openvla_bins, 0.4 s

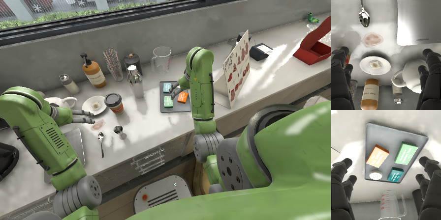R 97 -96 688, -9 30 95, -96 23 -17, 120, tips 19 -68 147, 18 68 147, -18 68 147, -18 -68 147. L -409 59 578, -11 29 95, -94 28 -20, 126, tips 18 74 147, 18 -74 147, -18 -74 147, -18 74 147. Base. Head -20 56. Camera 653, 0 -56 -83

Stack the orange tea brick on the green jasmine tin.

130 124 139 121 143 150 182 128 134 128 128 115 128 128 116 128 128 139 128 128 128 128 128 128 128 255 128 128 128 128 128 128 128 128 128 128 128 128 128 128 128 128 128
